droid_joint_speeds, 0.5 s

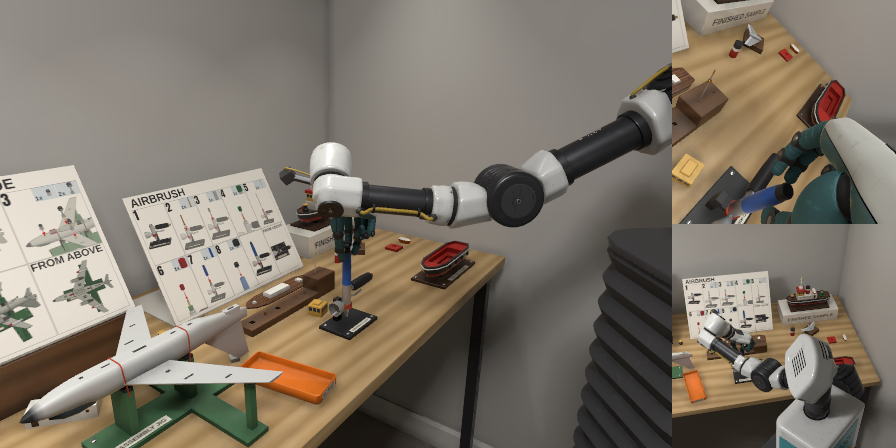R joints 56 -2 41 -36 -113 110, 571 -314 173, 0 0 -100, -47 -88 0, 29, tips 15 25 124, 24 68 125, 6 69 125, -10 40 66, -22 39 60. Torso joints 399. Base. Camera 641 625 538, -5 -95 -31, -100 5 0

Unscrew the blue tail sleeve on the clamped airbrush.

[0.16, 0.02, -0.41, 0.14, 0.06, 0.38, 0.70, 0.000, 0.000, 0.000, 0.000, 0.000, 0.000, 0.000, 0.000, 0.000, 0.000, 0.000, 0.000, 0.000, 0.000, 0.000, 0.000, 0.000, 0.000, 0.000]
